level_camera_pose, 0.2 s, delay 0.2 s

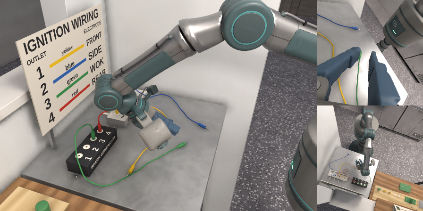R 54 539 678, 74 65 19, 41 -19 -89, 27. Camera 1499, 1 55 83, 100 -1 0
R513635419574565519541481411027

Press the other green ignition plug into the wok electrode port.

R519648422578543545556485418027
